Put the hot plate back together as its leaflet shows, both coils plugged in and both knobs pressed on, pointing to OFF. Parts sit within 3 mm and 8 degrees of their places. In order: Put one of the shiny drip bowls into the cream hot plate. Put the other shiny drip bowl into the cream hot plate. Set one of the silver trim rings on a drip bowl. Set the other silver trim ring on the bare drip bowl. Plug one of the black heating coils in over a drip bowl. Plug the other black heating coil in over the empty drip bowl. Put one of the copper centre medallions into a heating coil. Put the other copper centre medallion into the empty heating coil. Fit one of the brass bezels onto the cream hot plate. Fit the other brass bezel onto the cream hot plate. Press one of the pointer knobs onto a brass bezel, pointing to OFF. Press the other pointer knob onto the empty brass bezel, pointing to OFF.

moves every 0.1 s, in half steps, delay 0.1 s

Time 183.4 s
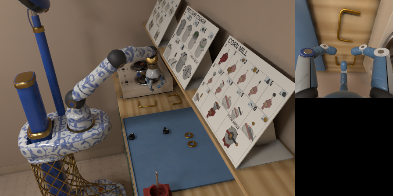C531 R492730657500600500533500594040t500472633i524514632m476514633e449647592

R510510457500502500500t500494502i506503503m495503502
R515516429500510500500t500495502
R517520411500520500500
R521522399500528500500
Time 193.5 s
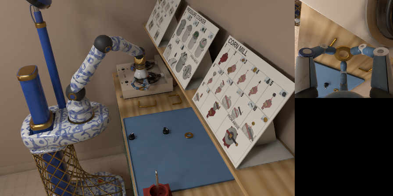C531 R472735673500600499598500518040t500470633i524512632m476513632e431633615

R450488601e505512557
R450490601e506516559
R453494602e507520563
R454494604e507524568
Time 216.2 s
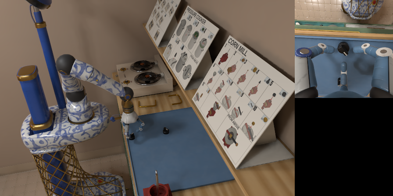C531 R457749571500600500529500596051t500466634i529517634m471516634e395636561

R499532496
R499528498
R500522500
R500512500
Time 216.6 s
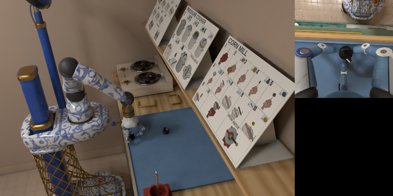C531 R457756569500600500529500596051t500466634i529517634m471516634e398639559

hold
hold
Rt500505498i496497499m504498498
hold
hold
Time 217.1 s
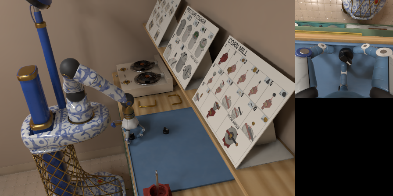C531 R457757569500600500529500596049t500468634i528517634m472516634e399640558

Ri496497500m505497500
Ri495497499
Rt500498501i495497500m504498500
Rt500496502i495497500m505497500
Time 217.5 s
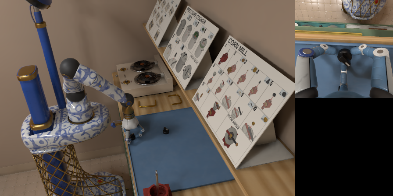C531 R457757569500600500529500596038t500471632i523513633m477513633e399640558

Rt500496501i495498500m505497500
Ri495497500m505497500
Ri495497500m505497500
Ri495497500m505497500
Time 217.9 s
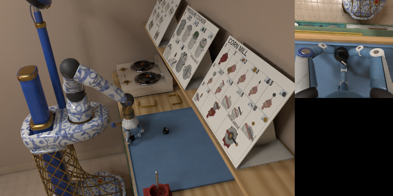C531 R457757569500600500529500596032t500467634i517510633m483510633e399640558

Ri499500499m501500499
Rt500514494i485492488m515492488
Rt500526485i474485472m526485472
Rt500532478i468481459m532481460
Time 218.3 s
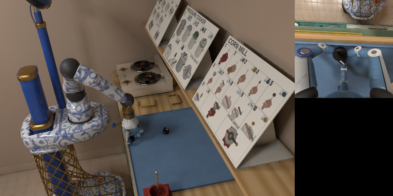C531 R457757569500600500529500596027t500468633i514508632m485509632e399640558

Rt500530480
Ri469480460
hold
Rt500529479
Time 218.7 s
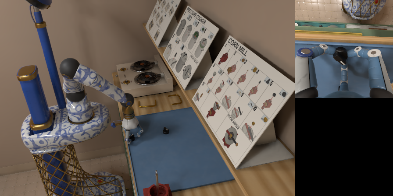C531 R457757569500600500529500596026t500470633i513509632m486510632e399640558

hold
hold
R500492500e493500497
R499484503
R499476513
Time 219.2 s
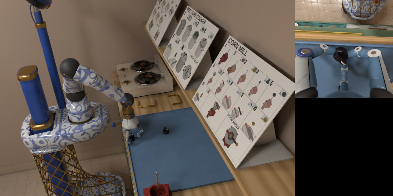C531 R457756569500600500529500596026t500471633i513510632m486510632e398639558

R499472530
R497468560500506500500
R495466585500512500500
R495466603500516500500e511464555
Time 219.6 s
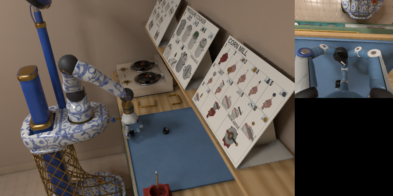C531 R457751576500600500531500595026t500471633i513510632m486510632e397635563

R494472608501518502500e515470555
R493478611501518502500e521474559
R494482615503518501500e522478560
R492484617503518501500e525482558
